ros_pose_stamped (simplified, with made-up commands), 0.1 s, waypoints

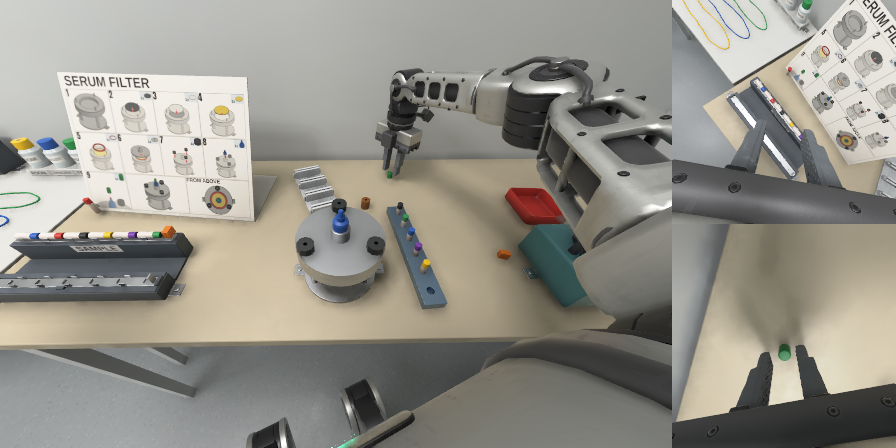R 582 -387 31, 0 0 -100, -95 -30 0, 28. L 460 312 315, 56 12 -82, 32 -94 8, 40. Base. Head -22 46. Camera 115 -30 383, 65 -26 -72, -37 -93 0
right_pose: {position: {x: 0.5821, y: -0.3874, z: 0.0313}, orientation: {x: 0.808, y: -0.590, z: 0.000, w: 0.001}}
right_gripper: {position: 0.0278}
left_pose: {position: {x: 0.4602, y: 0.3120, z: 0.3147}, orientation: {x: -0.939, y: -0.166, z: -0.300, w: 0.011}}
left_gripper: {position: 0.0401}
base: {forward: 0.0000, left: 0.0000, turn_left: 0.000}
head: {pan: -0.379, tilt: 0.801}

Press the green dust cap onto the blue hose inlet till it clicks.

right_pose: {position: {x: 0.5824, y: -0.3864, z: 0.0193}, orientation: {x: 0.810, y: -0.586, z: 0.001, w: 0.001}}
left_pose: {position: {x: 0.4600, y: 0.3120, z: 0.3148}, orientation: {x: -0.939, y: -0.166, z: -0.300, w: 0.011}}
base: {forward: -0.0001, left: 0.0000, turn_left: 0.000}
head: {pan: -0.376, tilt: 0.800}
